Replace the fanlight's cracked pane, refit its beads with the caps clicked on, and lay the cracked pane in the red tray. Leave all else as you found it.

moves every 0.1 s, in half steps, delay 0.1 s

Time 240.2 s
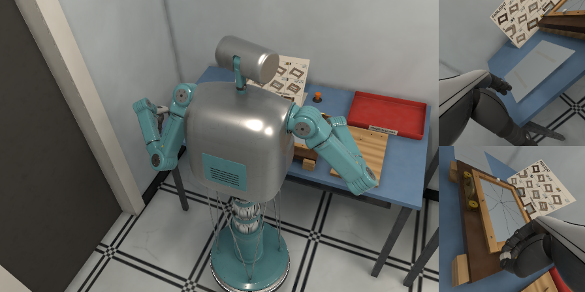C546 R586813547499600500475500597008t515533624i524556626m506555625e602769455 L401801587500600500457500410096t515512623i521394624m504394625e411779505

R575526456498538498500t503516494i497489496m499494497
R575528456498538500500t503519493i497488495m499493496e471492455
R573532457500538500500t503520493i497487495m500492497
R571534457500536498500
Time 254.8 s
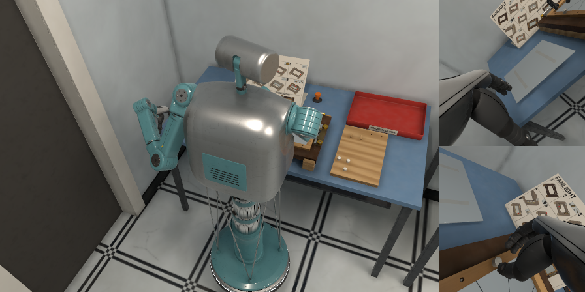C546 R517819614501600500484500599029t515525625i523569625m506569626e566774533 L401801587500600500457500410096t515512623i521394624m504394625e411779505

R502528498e506498501
hold
hold
hold
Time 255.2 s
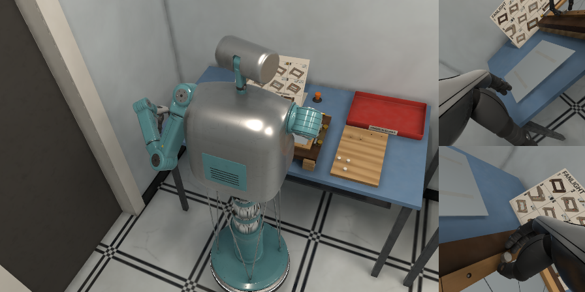C546 R517825614500600500483500599029t515525625i523569625m506569626e568773534 L401801587500600500457500410096t515512623i521394624m504394625e411779505

Rt500506500i500495500m500494500
hold
Ri500495500m500494500
Rt500505500i500495500m500494500
Rt500504500i500495500m500494500
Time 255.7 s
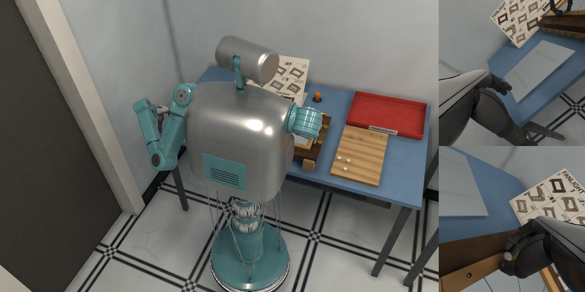C546 R517825614500600500484500599019t515530625i523564625m506563626e568773533 L401801587500600500457500410096t515512623i521394624m504394625e411779505

Rt500505500i500495500m500494500
Rt500499500i500494500m500494500
Ri500495500m500499499
Rt500502499i500498499m500497498
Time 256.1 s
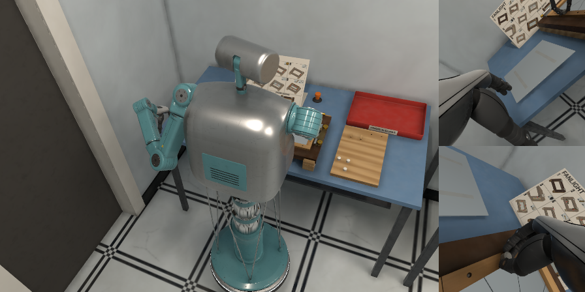C546 R517825614500600500484500599011t516532625i524558626m506558627e568773533 L401801587500600500457500410096t515512623i521394624m504394625e411779505

Rt500512497i499498498m500495497
Rt501517495i499496498m499492497
Ri499494498
hold
hold
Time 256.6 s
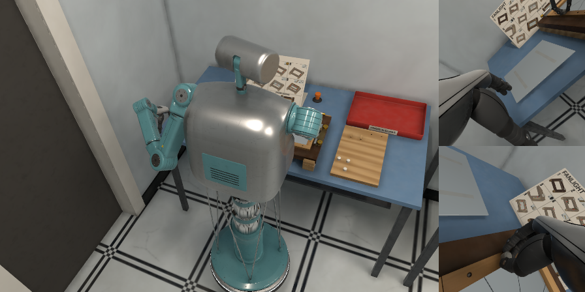C546 R517825614500600500484500599008t516533624i524557625m506557626e568773533 L401801587500600500457500410096t515512623i521394624m504394625e411779505

hold
R500492502
R500486502
R500478502t500515495m500492496
R500468500t501517495i498492498m500491496
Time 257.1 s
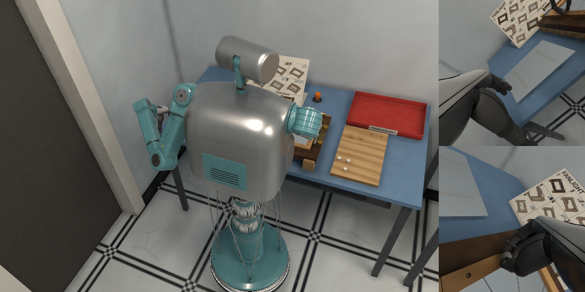C546 R517824614500600500484500599008t516534624i524557625m506557626e568773534 L401801587500600500457500410096t515512623i521394624m504394625e411779505

R500452498500502500500t500514495i498493497m500492496
R507434495500506500500t500513496i498493498
R533444473500510500500
R562468446498514500500t501515496
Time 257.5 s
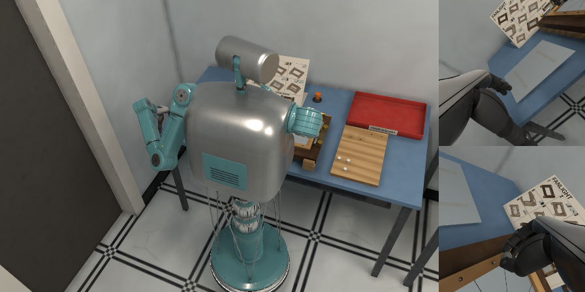C546 R518813613499600501486499599008t516534624i524557626m506556626e570771535 L401801587500600500457500410096t515512623i521394624m504394625e411779505

R580490430498516500500t501516495i499492497e574516443
R584500424498514500500t501518494m500491496
R584504424498514498500t501519493i498491496m500490495
R587506423498514498500
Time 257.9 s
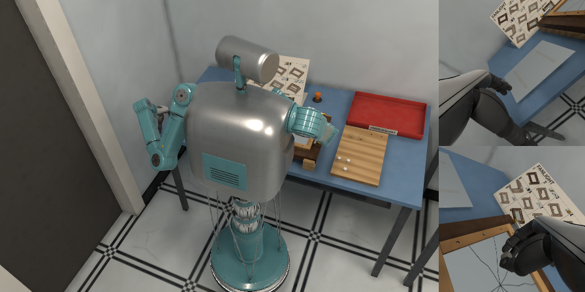C546 R534810599499600500496500600007t516534624i524556625m507557626e584774524 L401801587500600500457500410096t515512623i521394624m504394625e411779505

R586506425500514500500
R586506425500514500500
R586504425498514500500e565484416
R584504424498514500500e565474414
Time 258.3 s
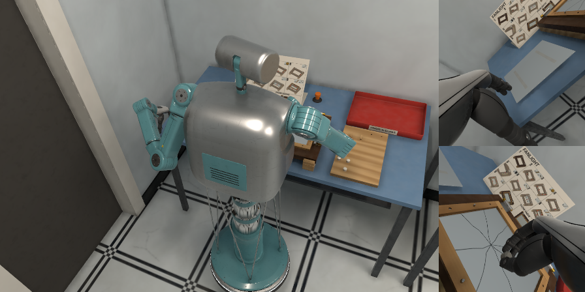C546 R552811583500600501507499600007t516534624i524556625m507557626e598775507 L401801587500600500457500410096t515512623i521394624m504394625e411779505

R584504424498514500500
R584502424498514500500
R586502425498514500500t501516495i498493497m499491496
R584504426500514500500t501513496i499494498m499493497
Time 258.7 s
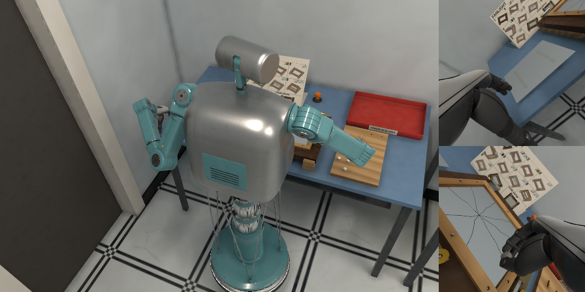C546 R570811567500600500517500599007t516534624i524556625m507557626e610768488 L401801587500600500457500410096t515512623i521394624m504394625e411779505

R584508426500516500500
R584512426500516500500
R584520428498514500500
R582532428498512500500
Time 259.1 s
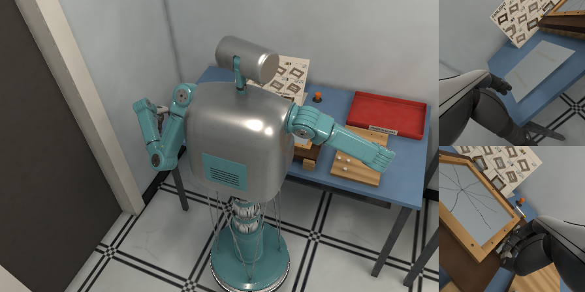C546 R587813552500600501527500596008t516534624i524557625m507557626e619755468 L401801587500600500457500410096t515512623i521394624m504394625e411779505

R580542430500512498500
R575550434500514498500
R566562443500514500500
R553572453500514500500
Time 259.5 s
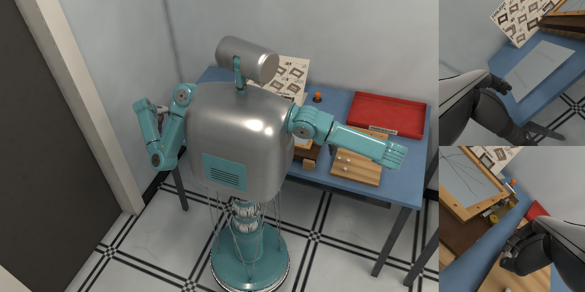C546 R604822538500600500536500593008t516534624i524557625m507557626e622739457 L401801587500600500457500410096t515512623i521394624m504394625e411779505

R531576471498510500500e490528499
R509572489498506500500e485548506
R500556500t501514495m499492496e485544506
R498538500t501512496i498495498m499494497
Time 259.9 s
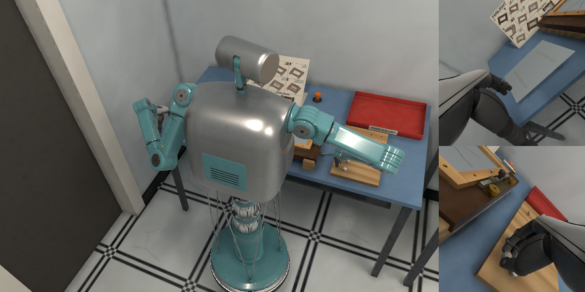C546 R609837533500600500542500591008t516534624i524557625m507557626e620743456 L401801587500600500457500410096t515512623i521394624m504394625e411779505

R500518500t500504499i499498499m500498499
Rt500499500i500501500m501501500
Rt500498500m501501500
Rt500498500i500502500m500502500
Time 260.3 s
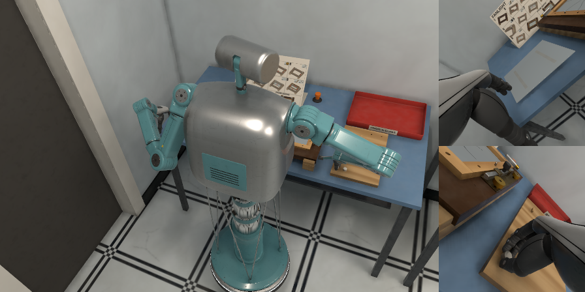C546 R609841533500600500542500591010t516532625i524558625m507558626e618748457 L401801587500600500457500410096t515512623i521394624m504394625e411779505

Rt500498500i500502500m500503500
Rt500495500i500506500m500508500
Rt500492500i500509500m500511500
Rt500495500i500508500m500508499
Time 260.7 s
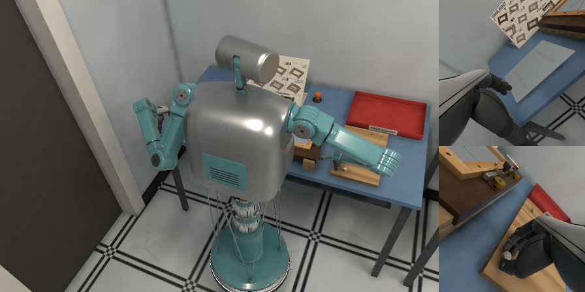C546 R609841533500600499542500591019t515528625i524562625m507563626e618748457 L401801587500600500457500410096t515512623i521394624m504394625e411779505

hold
hold
hold
R500498500
R500484500
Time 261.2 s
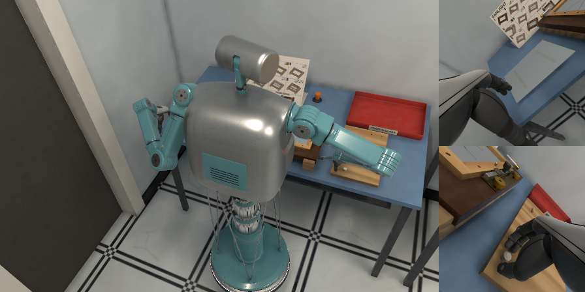C546 R609841533500600499542500591029t515524625i524568625m507569625e618748457 L401801587500600500457500410096t515512623i521394624m504394625e411779505

R502470500
R502464500
R500468500
R500480500
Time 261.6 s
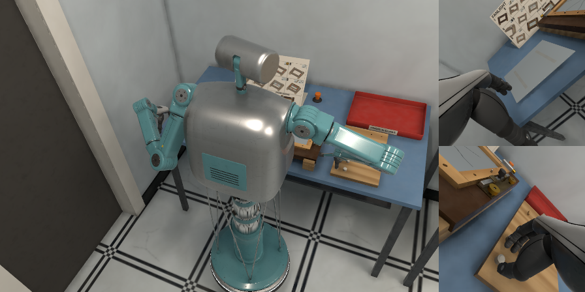C546 R609835533500600500542500591029t515524625i524568625m507569625e620744456 L401801587500600500457500410096t515512623i521394624m504394625e411779505

hold
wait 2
Rt500499500i500502500
Rt500492501i499511502m499505501
Rt500479501i498522502m499518502
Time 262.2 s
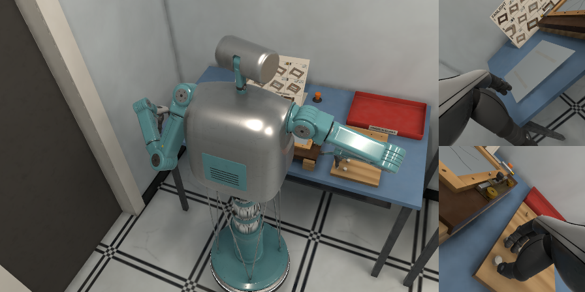C546 R609833533500600499542500591030t515524625i524570625m507570625e620742456 L401801587500600500457500410096t515512623i521394624m504394625e411779505

Rt500469499i497531499m498529501
Rt500474499m498525501
Rt500482497i498514497m498520498
Ri499506498
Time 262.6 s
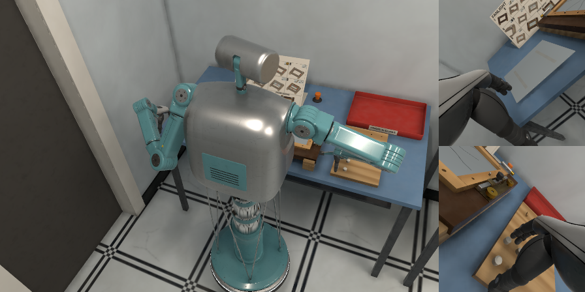C546 R609833533500600499542500591091t515494624i521601625m505598627e620742456 L401801587500600500457500410096t515512623i521394624m504394625e411779505

hold
hold
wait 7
R500498500
R500486500
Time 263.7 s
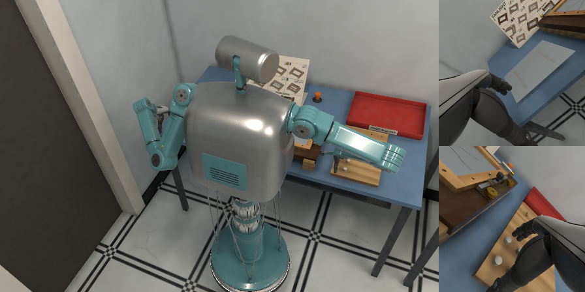C546 R609833533500600499542500591096t515488623i521605624m504606625e620742456 L401801587500600500457500410096t515512623i521394624m504394625e411779505

R500470500
R500444502
R493426505t500508501i500493501m500497500
R463432522502500500500t500514501i500487501m500491500
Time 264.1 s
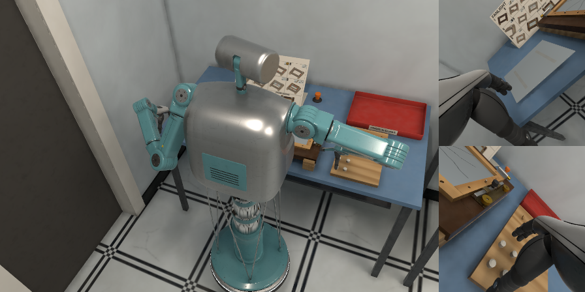C546 R609825533500600500542500591096t515488623i521605624m504606625e622737456 L401801587500600500457500410096t515512623i521394624m504394625e411779505

R433450541t500516501i500485501m500488500
R412466553t500514500i500487500m500488500
R407476559t500514500i500487500m500488500
R403482560t500514500i500487500m500488500
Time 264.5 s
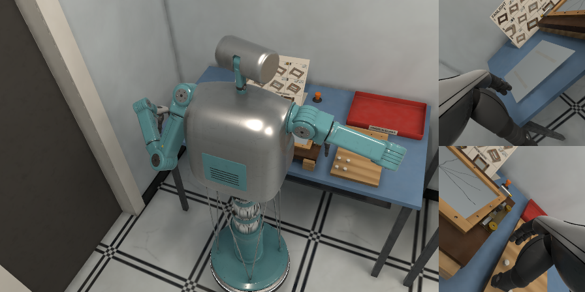C546 R595815542500600500542500591068t515506624i521587625m504593625e621741458 L401801587500600500457500410096t515512623i521394624m504394625e411779505

R403486560t500512500i500488500m500488500e458612572
R403490558t500504500i500495500m500488500e451604583
R403494560t500502500i500496500m500490500e440596590
R403494560t500502500m500495500e430584593
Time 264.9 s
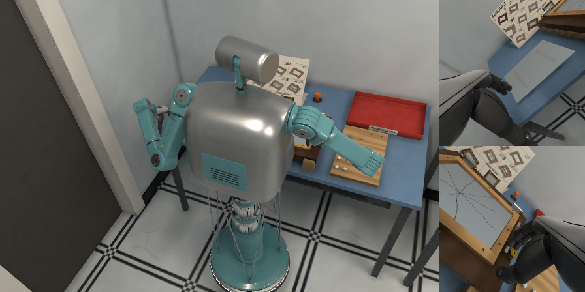C546 R575812554500600500542500591043t515518624i521575625m504577625e613764472 L401801587500600500457500410096t515512623i521394624m504394625e411779505

R405498558m500497500e426568591
R418520550t500503500i500497500e432552569
R437546540t500501500i501500500e443538542
R465564523t500503500i500498500m500499500e465522512
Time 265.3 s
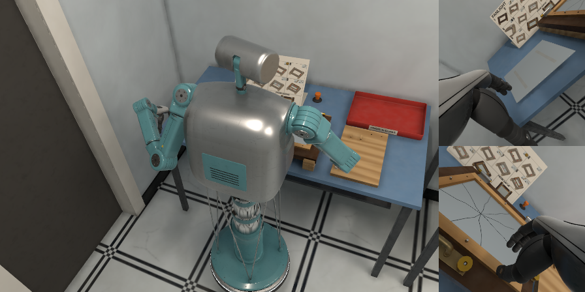C546 R557815565500600500542500591037t515520624i521572625m504573625e598779490 L401801587500600500457500410096t515512623i521394624m504394625e411779505

R487568507t500500501i500501500
R498556498t500499500
R500538498t500499500
R502520500
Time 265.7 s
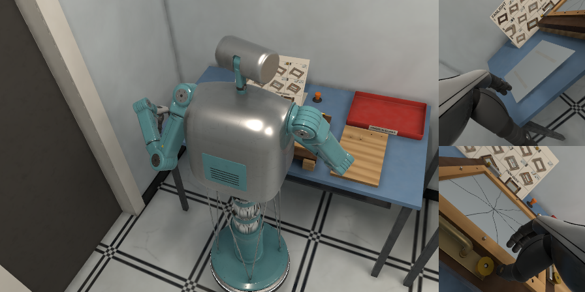C546 R554827567500600500542500591037t515521625i521573625m504572625e593783490 L401801587500600500457500410096t515512623i521394624m504394625e411779505

hold
hold
R500500498t500503500i500498500m500497500
Rt500505500i500496500m500495500
Rt500505500i500496500m500495500
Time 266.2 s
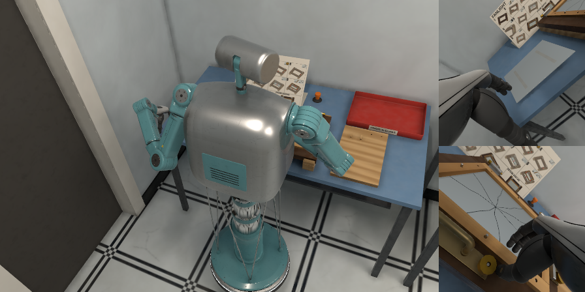C546 R554829567500600500542500591036t515521624i521573625m504572625e593783490 L401801587500600500457500410096t515512623i521394624m504394625e411779505

Rt500505500i500496500m500495500
Rt500505500i500496500m500495500
Ri500496500m500495500
Rt500505500i500496500m500498500
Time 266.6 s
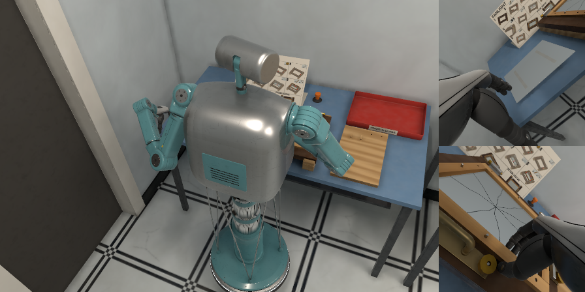C546 R554828567500600500542500591024t515527625i521567625m504566625e593783489 L401801587500600500457500410096t515512623i521394624m504394625e411779505

Rt499500500i500495500m500501500
Ri500495500
Rt500509498i500496499m500495499
Rt502519494i500491496m500492497
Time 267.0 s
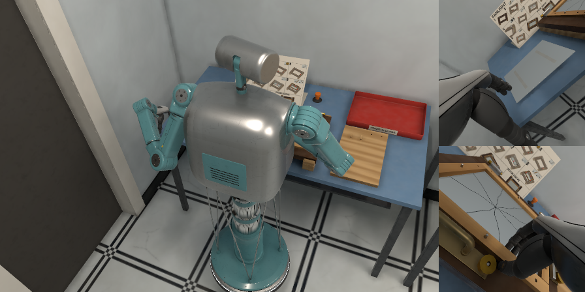C546 R554828567500600500542500591022t515527625i521564626m504565626e593783490 L401801587500600500457500410096t515512623i521394624m504394625e411779505

Rt503526491i499487495m500491497
Rt502524492i499486495
Rm501491497
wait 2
R500500500500502502500
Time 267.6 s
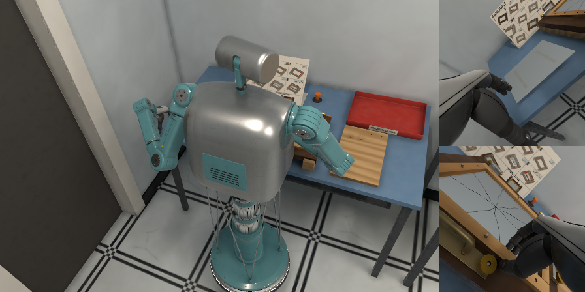C546 R554829567500600500542500591018t515530624i520563625m504564626e593783489 L401801587500600500457500410096t515512623i521394624m504394625e411779505

R500498500502502504500
R500498500502500504500
R502498500504500504500
R502498500504500504500
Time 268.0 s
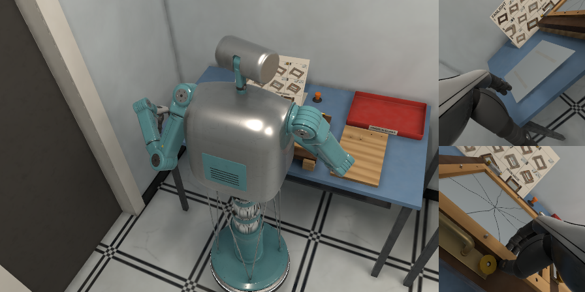C546 R554828567498600501542500591018t515530624i520563625m505564626e593783489 L401801587500600500457500410096t515512623i521394624m504394625e411779505

R502498500502500504500
R500498500502500504500
R500498500501500506500
R500498500501500506500
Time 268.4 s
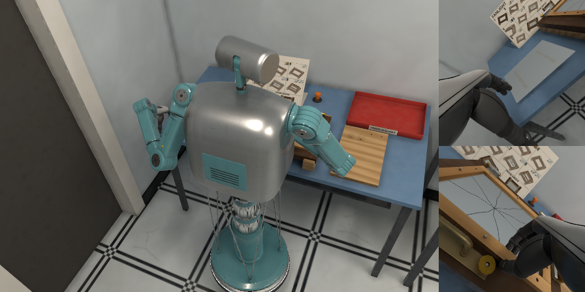C546 R554828567495600502542500591018t515530624i520563625m505564626e594782488 L401801587500600500457500410096t515512623i521394624m504394625e411779505

R500496500504500504500
R500494500
R500488500502500502500
R500476500
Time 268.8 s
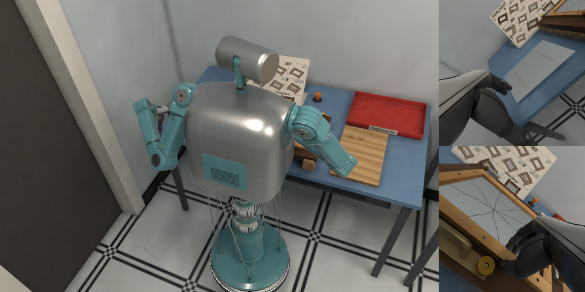C546 R554827567492600504542499591018t515530624i520563625m505564626e595782486 L401801587500600500457500410096t515512623i521394624m504394625e411779505

R502460500500500502500
R508434499e521486514
R523418494e531478513
R556438486e550462487
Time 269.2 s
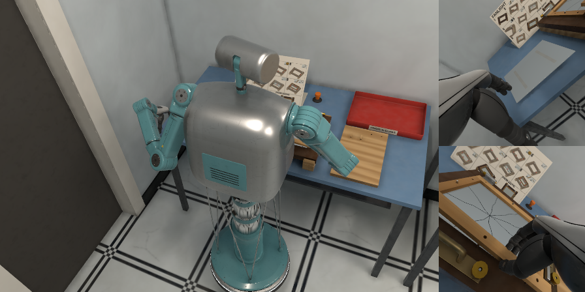C546 R555819567491600504542500591018t515530624i520563625m505564626e597780488 L401801587500600500457500410096t515512623i521394624m504394625e411779505

R591470479
R609492473t503523492m500491496
R612500472
R611504474500500498500
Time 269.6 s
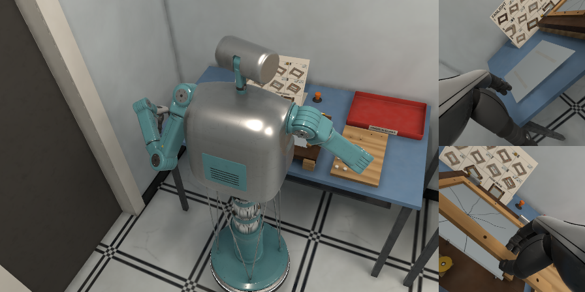C546 R571811563491600504542500591018t515530624i520563625m505564626e609770480 L401801587500600500457500410096t515512623i521394624m504394625e411779505

R613504474
R613504474
R614504472
R614504472
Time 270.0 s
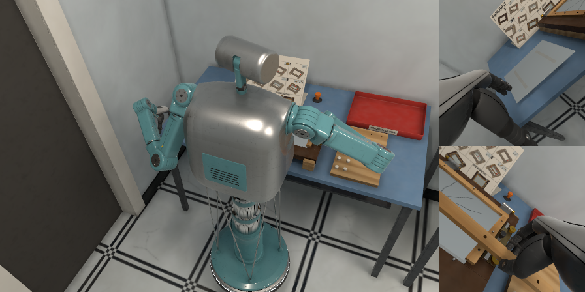C546 R594811557492600504542500591018t516530624i520563625m504563625e619753467 L401801587500600500457500410096t515512623i521394624m504394625e411779505

R614504472498500498500
R613502474
R613502474
R613504474
